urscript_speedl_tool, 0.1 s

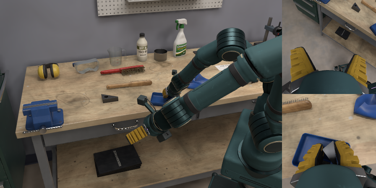R 159 748 1198, -14 76 64, 98 0 22, 27. L 11 572 686, -46 74 48, 73 0 69, 87. Camera 787, 0 53 85, 100 -1 0

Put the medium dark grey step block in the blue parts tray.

speedl(in_tool([-0.022, 0.000, 0.028, 0.00, 0.00, 0.00]), a=5) # right
rq_move(204) # right
speedl(in_tool([0.000, 0.000, 0.000, 0.00, 0.00, 0.00]), a=5) # left
rq_move(0) # left
